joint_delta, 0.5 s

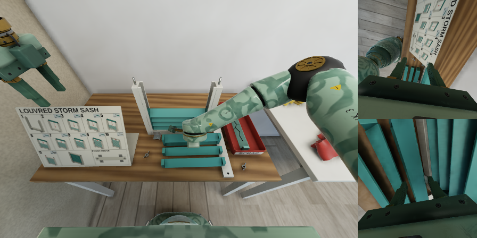R joints 105 11 -129 109 -146 74 2, 473 -63 811, 42 -6 -90, 91 2 42, 53. L joints 139 66 -107 112 -114 128 -90, 415 336 1122, 0 0 -100, 100 0 0, 53. Torso joints 289. Base. Head 0 50. Camera 163 0 1320, 64 0 -77, 0 -100 0

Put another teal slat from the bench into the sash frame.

R484497496479494489498500 L500500500500500500500500 B500500500 E501500
